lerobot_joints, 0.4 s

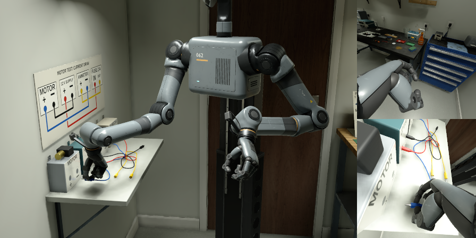R joints 26 -2 10 67 -13 -101 173, 562 -313 963, 45 -6 -89, -89 -16 -44, 0, tips 16 33 107, 25 55 109, 6 45 63, -14 43 56. L joints -21 36 -17 132 -12 -70 119, 474 302 1118, 56 -33 -76, -36 -92 13, 12, tips 17 -27 107, 26 -66 109, 6 -43 75, -13 -40 67. Torso joints 899. Base. Camera 1417 866 1611, -75 -61 -27, -63 78 -1
{"right_j1.pos": 25.8, "right_j2.pos": -1.9, "right_j3.pos": 9.6, "right_j4.pos": 66.9, "right_j5.pos": -12.5, "right_j6.pos": -101.1, "right_j7.pos": 172.5, "right_grip.pos": 0, "right_thumb_x.pos": 15.7, "right_thumb_y.pos": 33.2, "right_thumb_z.pos": 106.9, "right_index_x.pos": 24.7, "right_index_y.pos": 55.4, "right_index_z.pos": 108.7, "right_middle_x.pos": 5.6, "right_middle_y.pos": 44.9, "right_middle_z.pos": 63.5, "right_ring_x.pos": -13.6, "right_ring_y.pos": 42.8, "right_ring_z.pos": 56.2, "left_j1.pos": -20.8, "left_j2.pos": 35.9, "left_j3.pos": -17.2, "left_j4.pos": 131.8, "left_j5.pos": -11.7, "left_j6.pos": -69.9, "left_j7.pos": 118.6, "left_grip.pos": 12, "left_thumb_x.pos": 17.5, "left_thumb_y.pos": -26.6, "left_thumb_z.pos": 107.3, "left_index_x.pos": 25.7, "left_index_y.pos": -65.8, "left_index_z.pos": 109.3, "left_middle_x.pos": 5.6, "left_middle_y.pos": -43.5, "left_middle_z.pos": 75.1, "left_ring_x.pos": -13.1, "left_ring_y.pos": -40.1, "left_ring_z.pos": 66.8, "t1.pos": 899.1, "forward.pos": 0.0, "left.pos": 0.0, "turn_left.pos": 0.0}

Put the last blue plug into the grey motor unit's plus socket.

{"right_j1.pos": 30.4, "right_j2.pos": 1.1, "right_j3.pos": 12.7, "right_j4.pos": 60.4, "right_j5.pos": -9.7, "right_j6.pos": -100.6, "right_j7.pos": 172.8, "right_grip.pos": 0, "right_thumb_x.pos": 17.2, "right_thumb_y.pos": 38.4, "right_thumb_z.pos": 104.8, "right_index_x.pos": 23.7, "right_index_y.pos": 50.3, "right_index_z.pos": 105.6, "right_middle_x.pos": 5.6, "right_middle_y.pos": 45.0, "right_middle_z.pos": 63.5, "right_ring_x.pos": -13.5, "right_ring_y.pos": 42.9, "right_ring_z.pos": 56.1, "left_j1.pos": -20.5, "left_j2.pos": 35.9, "left_j3.pos": -17.3, "left_j4.pos": 131.6, "left_j5.pos": -11.7, "left_j6.pos": -70.0, "left_j7.pos": 118.6, "left_grip.pos": 12, "left_thumb_x.pos": 17.4, "left_thumb_y.pos": -26.5, "left_thumb_z.pos": 107.2, "left_index_x.pos": 26.1, "left_index_y.pos": -66.4, "left_index_z.pos": 108.7, "left_middle_x.pos": 5.6, "left_middle_y.pos": -43.5, "left_middle_z.pos": 74.6, "left_ring_x.pos": -13.3, "left_ring_y.pos": -40.3, "left_ring_z.pos": 66.1, "t1.pos": 899.1, "forward.pos": 0.0, "left.pos": 0.0, "turn_left.pos": 0.0}
